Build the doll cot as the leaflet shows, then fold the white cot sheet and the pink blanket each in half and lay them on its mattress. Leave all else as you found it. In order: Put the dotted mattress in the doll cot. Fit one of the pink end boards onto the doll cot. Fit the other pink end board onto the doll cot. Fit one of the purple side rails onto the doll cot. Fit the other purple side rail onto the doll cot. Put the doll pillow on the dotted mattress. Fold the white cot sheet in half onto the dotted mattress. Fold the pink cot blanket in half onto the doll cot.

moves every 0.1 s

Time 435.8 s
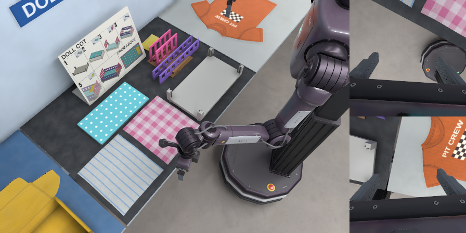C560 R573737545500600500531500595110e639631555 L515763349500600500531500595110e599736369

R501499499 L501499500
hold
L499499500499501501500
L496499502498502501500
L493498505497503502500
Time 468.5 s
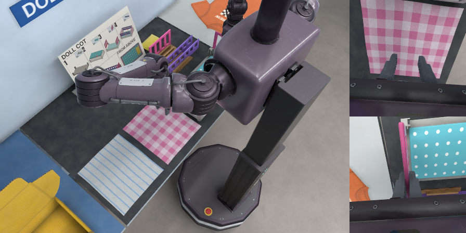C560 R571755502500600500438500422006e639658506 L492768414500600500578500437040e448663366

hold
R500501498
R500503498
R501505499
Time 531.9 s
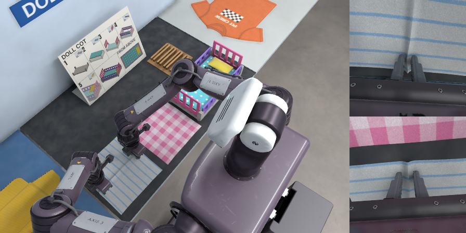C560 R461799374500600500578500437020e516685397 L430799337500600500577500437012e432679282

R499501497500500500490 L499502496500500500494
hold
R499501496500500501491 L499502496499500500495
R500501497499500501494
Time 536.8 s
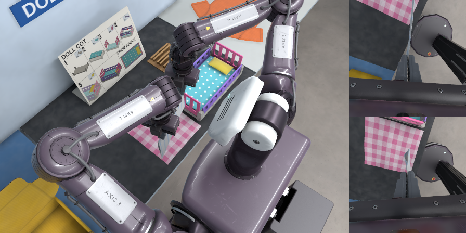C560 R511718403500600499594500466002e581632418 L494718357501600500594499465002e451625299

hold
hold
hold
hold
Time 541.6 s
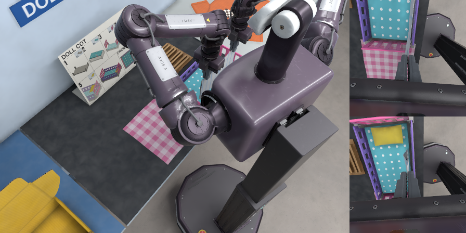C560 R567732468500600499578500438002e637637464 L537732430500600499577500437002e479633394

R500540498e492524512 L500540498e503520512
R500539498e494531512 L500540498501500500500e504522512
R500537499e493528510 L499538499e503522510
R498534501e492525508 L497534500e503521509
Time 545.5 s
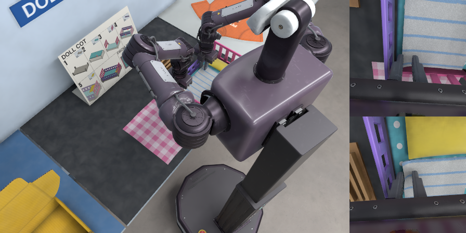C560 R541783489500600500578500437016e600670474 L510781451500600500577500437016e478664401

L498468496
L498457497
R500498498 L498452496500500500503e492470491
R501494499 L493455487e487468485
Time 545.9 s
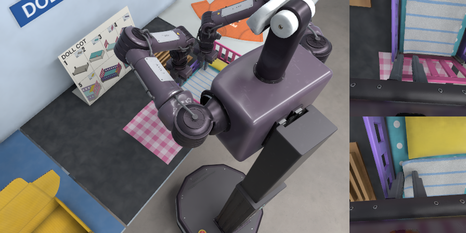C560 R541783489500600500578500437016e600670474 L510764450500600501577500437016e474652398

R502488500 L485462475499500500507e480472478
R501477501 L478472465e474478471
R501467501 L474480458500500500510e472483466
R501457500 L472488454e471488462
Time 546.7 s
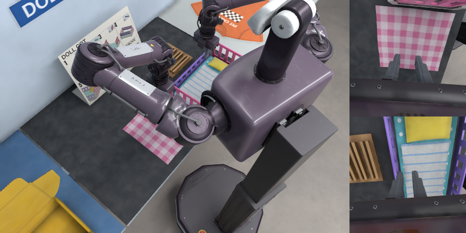C560 R539756484499600500578501437016e606656474 L489752416500600500577500437028e451641367

R473492457500500499506 L477532463499500500503e476541465
R472496454 L479536466e481543465
R472496453500500500503 L480537467e486541462
R473496454 L481537467e491533466
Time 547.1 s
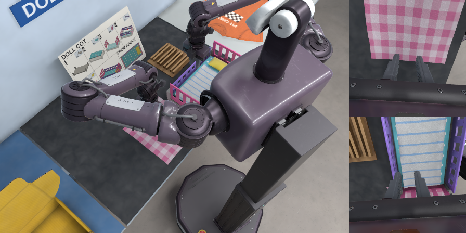C560 R526753464500600500578500437024e594655473 L479767401501600500577499436031e442660350

R474496454 L483536469e495528467
R473496455e463498488 L487528475
R473498455499500500505e458491482 L490520482
R473503456e459496480 L495510492
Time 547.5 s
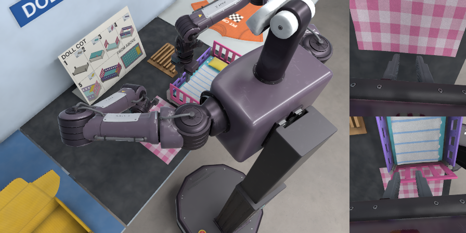C560 R513752444500600500578500437029e577654467 L473780390500600500577499436031e441668338

R475510458 L500502497
R480524465
R484536473
R491545482
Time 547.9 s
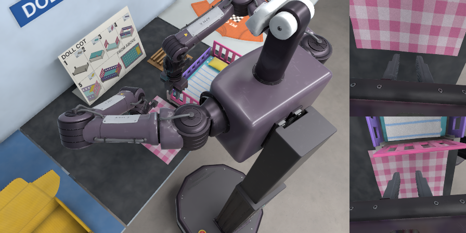C560 R503763428501600500577499437029e563661458 L472781389500600500577500437031e441668338

R496548491
R500540497
R502528500
R502514501
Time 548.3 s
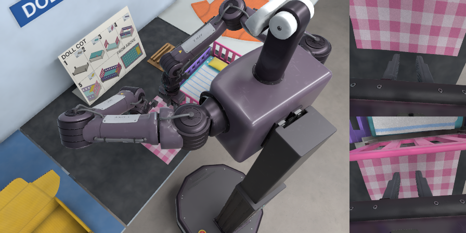C560 R502780426501600500578499437029e558672454 L472781389500600500577500437031e441668338

hold
hold
R502499500
L501500500
R503499500
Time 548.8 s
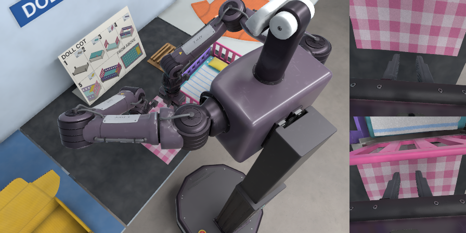C560 R502781426500600500578500437029e558672454 L472781389500600500577500437031e441668338

R503499501
hold
R502500500
hold
hold
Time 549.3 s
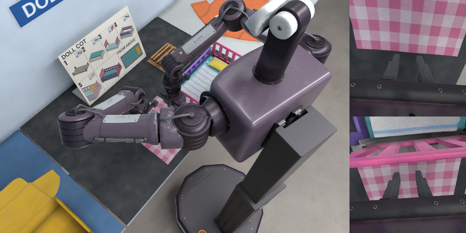C560 R503781426500600500578500437029e559672455 L472781389500600500577499437031e441668338

R502508499 L502507500
R503517499 L503517500e501514504
R503527498 L503527499e502520505
R501531499 L503532499e503520509
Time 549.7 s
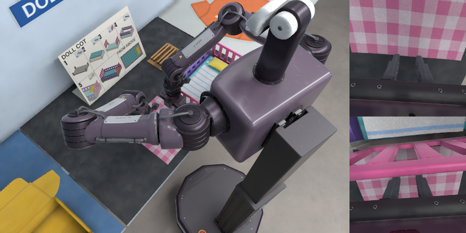C560 R503789426500600500578499437029e558677453 L473789389500600499577499437031e441673339

R501528499e498523491 L502527500
R502520499e502522494 L502519500
R502511499 L502511500
R502505500 L501505499
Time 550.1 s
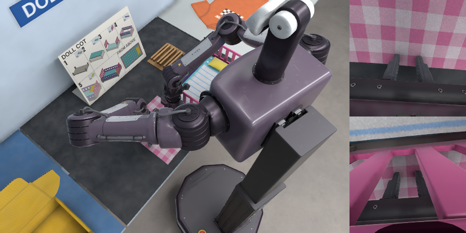C560 R503798426500600499578499437029e558685450 L473798389500600500577499437031e443678343

R501502500 L501502499
hold
L501499500500500500497
R501501500500501500500 L501499500500500500509
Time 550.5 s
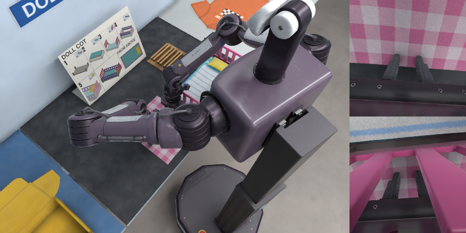C560 R503799426500600500578500437029e558685450 L473799389500600500577500437031e443679343

hold
hold
hold
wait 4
L502499501
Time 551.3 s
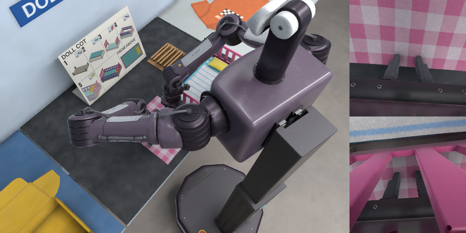C560 R503799426500600500577500436029e558685450 L473799389500600500577500437030e443679343

hold
hold
hold
L501501500
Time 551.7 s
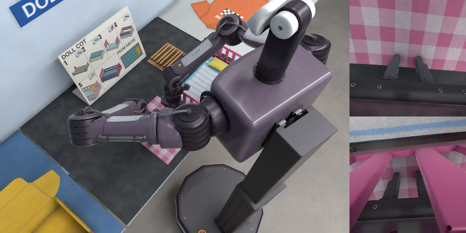C560 R503799426500600500577500436029e558685450 L474799390500600500577500437030e443679343

L501502500
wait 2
R501501499500500500493 L501501499500500500492
R501501499500500500490 L501501499500500500490
R500501498500500500490 L500501498500500500490
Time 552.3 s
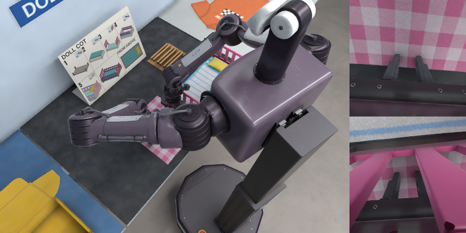C560 R503799426500600500577500436022e558685450 L474799390500600500577500437030e443679343

hold
R500501497500500500490 L500501498500500500490
R500501497500500500490 L500501497500500500490
R500501497499500501490 L499501497500500500490
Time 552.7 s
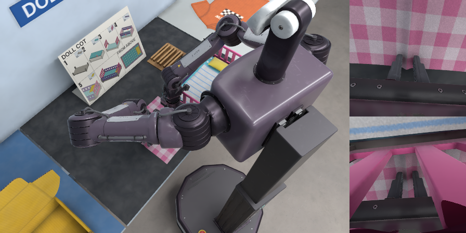C560 R503799425500600500577500436011e557685449 L473799389500600500577500436020e443679343

R500502497499500501491 L499501497500500500490
R500501498500500500495 L499501497
R500501497 L500501497499500500495
L499501497499500500495
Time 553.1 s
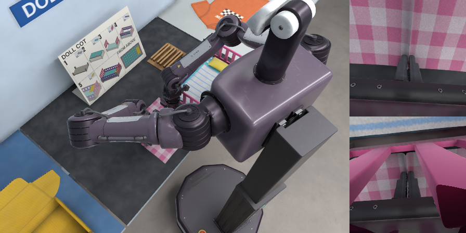C560 R502799425500600501577500436002e557686449 L473799389501600500577499436003e443679342

hold
L500501498
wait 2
R500497498 L500496498
R500490498 L500490498
R501478500 L501479500
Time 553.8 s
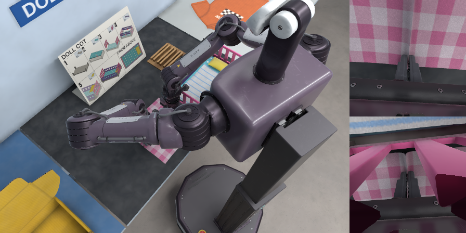C560 R502797424500600500577500436002e557685449 L472797388501600500577499436003e442678341

R502467500 L502468500
R503459500 L502459500
R502455499 L502454500
R501453500 L501453500e498480487
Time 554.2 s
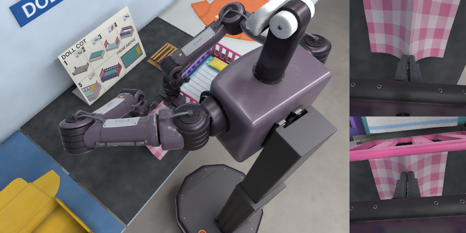C560 R502780424500600500577500436002e559674455 L473780388501600500577499436003e441671334

R501453500 L501453499e500480490
R501452499 L501452500
R501450500e503463503 L501450500
R502448500e502453498 L501448500
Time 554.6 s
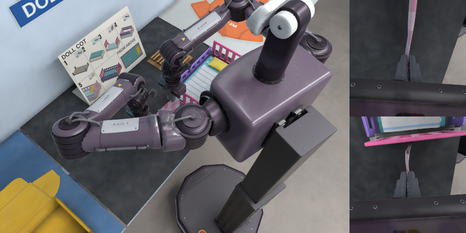C560 R502759425500600500577500436002e562661458 L472759388501600500577500436003e441662328

R502447499e504455496 L502446500e501479492
R502446499e506457495 L502445499e504472494
R501446500e508456492 L502446500e505467495
R502447502e510455489 L503446502e507466497
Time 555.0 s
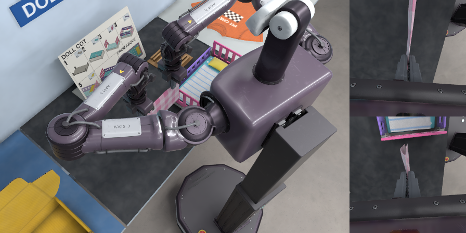C560 R502735424500600500577501436002e565640456 L472735388500600500577500436003e443651324

R504448504e514459489 L504446505e508463500
R510452514e521462492 L510451514e511456511
R516460525e527470498 L516459524e515451524
R523476536e530484507 L522475536e517456538
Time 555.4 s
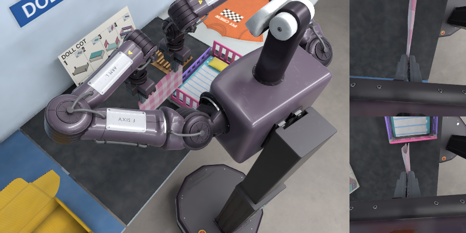C560 R505714430500600500577500436002e575623453 L476714394500600500577500436003e448632328

R527492544 L527491544500499500500e515470549
R528505547500499500500 L528504547e512484555
R527511545 L528511546e513493556
R527513543 L527514543e515499554
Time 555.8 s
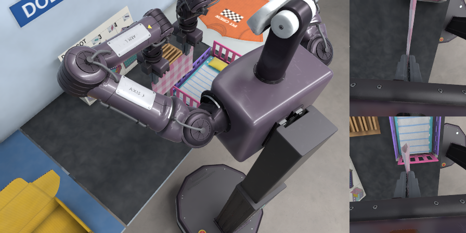C560 R517714451500600500578500437002e589623459 L487714415500600499578499437003e455623351

R527513543 L527514542e518503552
R527512543 L528513543e521505551
R528513543e520513511 L528513544e522510550
R527513544 L528513545e523515548
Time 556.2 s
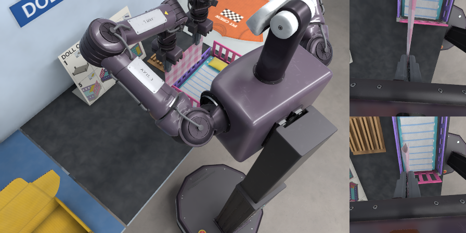C560 R529720470500600500578500437002e600627464 L499720434500600499578499437003e464624374

R526513543 L526513543
R521510534 L521511535
R515506522 L514508523
R507502510 L507503510
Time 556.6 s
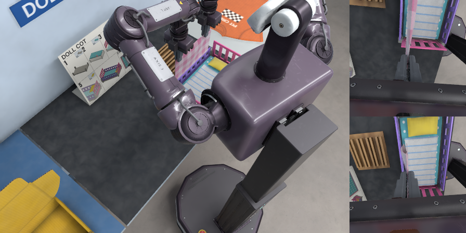C560 R538725487499600500578500437002e607630467 L509725450500600499578499437003e474630388

hold
hold
hold
hold
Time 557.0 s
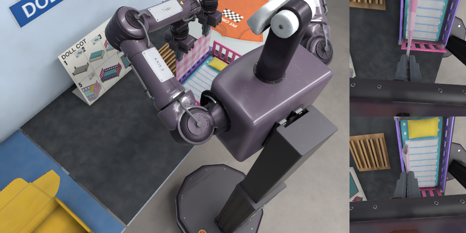C560 R538725487500600500578500437002e607630467 L509725451500600500578499437003e474630389

hold
L500500499
R499499498 L499500498
hold
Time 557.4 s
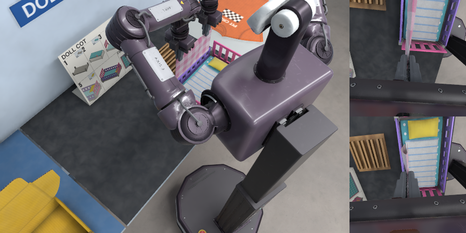C560 R538725487500600500578500437002e607630467 L509725451500600500578500437003e474630389

R499499497
hold
hold
hold
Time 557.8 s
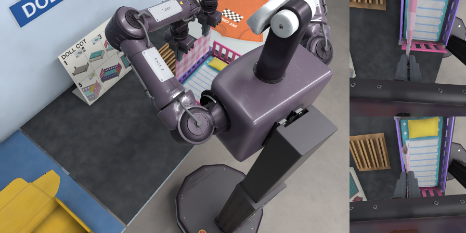C560 R538725487500600500578500437002e607630467 L509725451500600500578500437003e474630389

hold
hold
R499506499 L499506498
R498514499500499500500 L499514498
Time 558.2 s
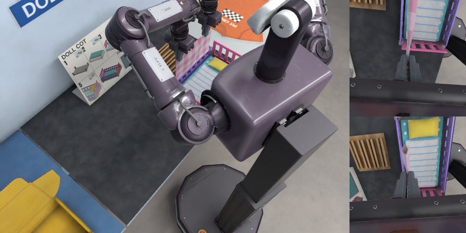C560 R538726487500600500578500437002e606631467 L509727451500600500578500437003e474631389

R498525499 L499525499500499500500
R498534500e491526510 L499535500
R499539500e491530510 L498539500
R500539500 L498539499e503521511
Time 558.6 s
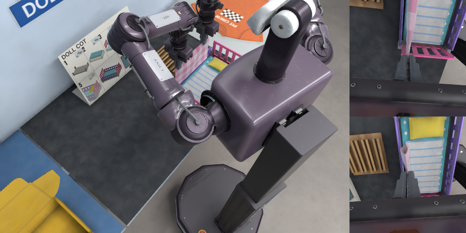C560 R537741488500600500578500438002e603640471 L508741451500600499578499438003e473639393

R501535497 L501536497
R503531495e494521505 L504531495
R508524491e504524506 L508523491
R513517488 L512517488
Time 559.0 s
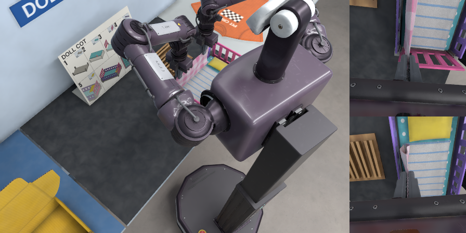C560 R539755486500600500578500438002e603649473 L510755450500600499578499438003e474646396

R516515486 L516515486
R517516485 L518516485
R517518485 L517518485
R517520485 L516521485
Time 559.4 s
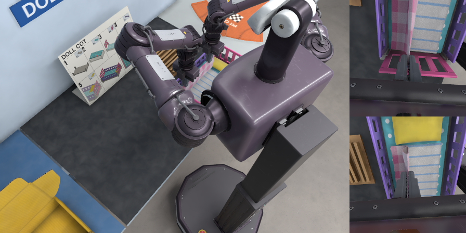C560 R546763480500600500578500438002e609653474 L518763444500600500578500438003e475651398

R517521484 L517522484
R517521485e511520501 L517521484
R518522484e514524501 L517521485e510514507
R518522484e514523500 L518521485
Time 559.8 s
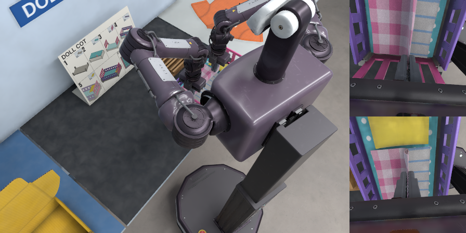C560 R554773474500600500578500438002e615661474 L525773438500600499578500438003e478658401

R517521485e512519499 L518521484e505509505
R516520486 L516521484e509517506
R513516488 L512516488
R509511491 L509512491
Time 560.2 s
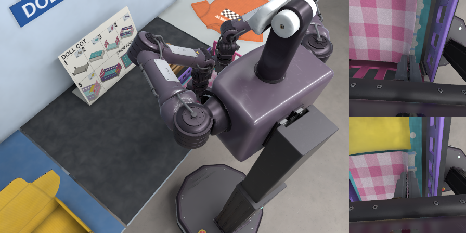C560 R561782469500600500578500438002e619666474 L532781432500600499578500438003e482664404

R505506494 L504506495
hold
L500499499
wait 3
R499498499
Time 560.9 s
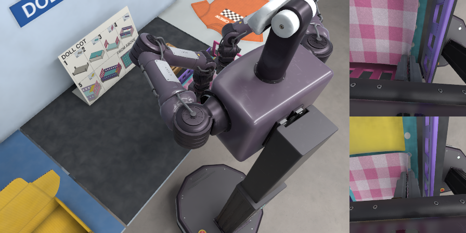C560 R562783467500600500578500438002e620667474 L533783431500600500578500438003e483666404

R499498498 L499499498
hold
hold
hold
R500499499500500500514 L500499498500500500513
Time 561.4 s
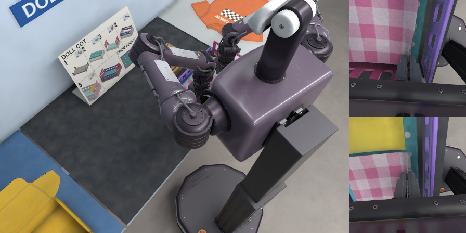C560 R562783467500600500578500438002e620667474 L533783431500600500578500438003e483666404

R500498499 L500498498
R500497499 L500497499
hold
R500497499 L500498498
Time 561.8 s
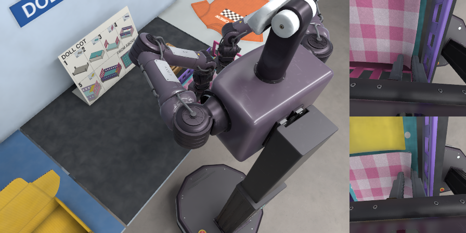C560 R562783467500600500578500438016e620667474 L533782431500600499578499438016e483666404

R500497499 L500497498
R500494499 L499494498
R501489500 L498489497
R501480501 L498480497
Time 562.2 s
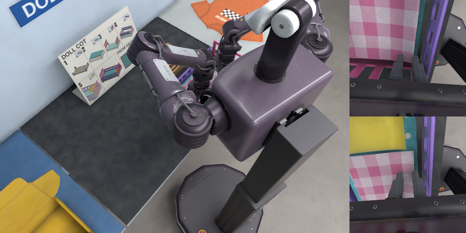C560 R563779468500600500578500438016e622665474 L533779430500600500578500438016e482664403

R502471501 L498471497
R502460500 L499461497e492473494
R501452499 L499453497e493468492
R503450502 L497450495e491468489
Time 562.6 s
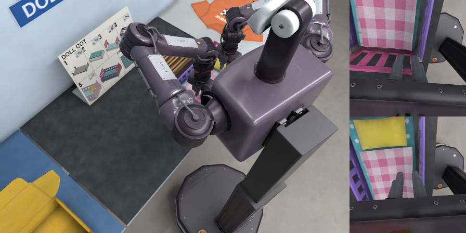C560 R563761468499600500578501438016e628658472 L532760429500600500578500438016e478652400

R506451506 L493451491e488470485
R510454512 L488454485
R514458517 L485459480
R513467515 L487467483
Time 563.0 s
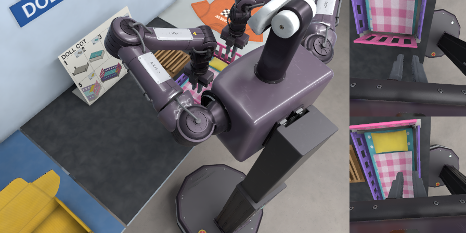C560 R568741475499600500578501438016e638651468 L527741423500600500578500438016e470640391

R509477510e507491495 L491477488
R504488504e500492498 L495489493
R501496501
hold
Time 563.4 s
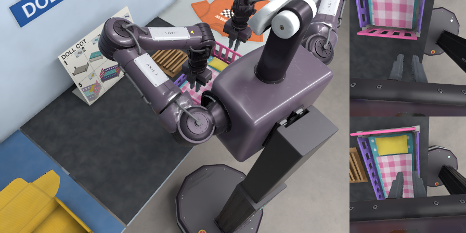C560 R570737477499600500578500438016e640648466 L525737421500600500578500438016e467637387

hold
hold
hold
L500499498
hold
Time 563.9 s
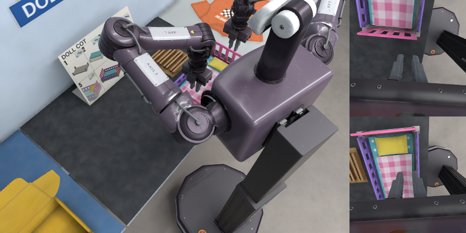C560 R570737477500600500578500438016e640648466 L526737421500600499578499438016e467636387

hold
hold
hold
hold
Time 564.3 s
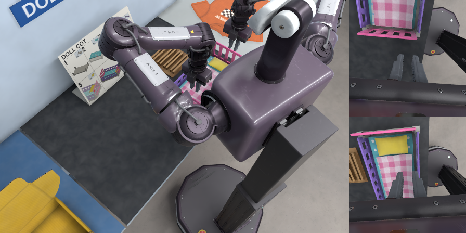C560 R570737477500600500578500438016e640648466 L525737421500600499578499438016e468636387

hold
hold
hold
hold
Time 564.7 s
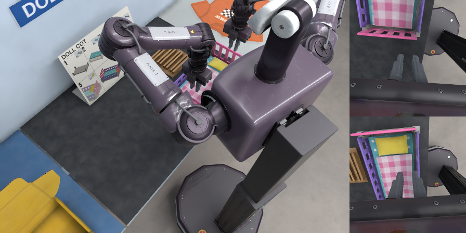C560 R570737477500600500578500438016e640648466 L525737421500600499578499438016e468636387

done
